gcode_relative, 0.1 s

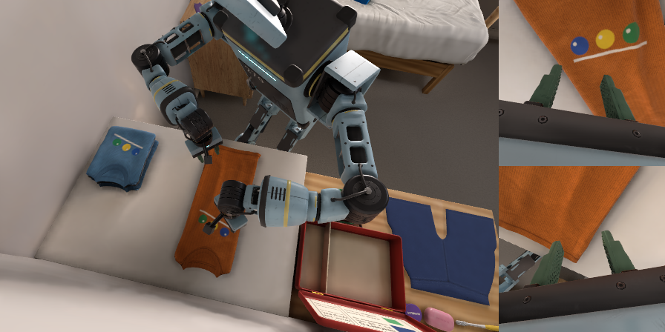R 414 37 108, -8 1 -100, 97 -22 -8, 52. L 519 266 104, 8 -2 -100, -16 -99 1, 53. Base. Camera 632 430 915, -33 -29 -90, -73 68 5

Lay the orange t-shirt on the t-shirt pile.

T1 G91 G1 X9.2 Y5.0 Z-2.3 A-0.4 B-0.4 C3.7 S54.2
T2 G91 G1 X-7.5 Y-1.3 Z-2.4 A-0.4 B-0.4 C-3.8 S52.8
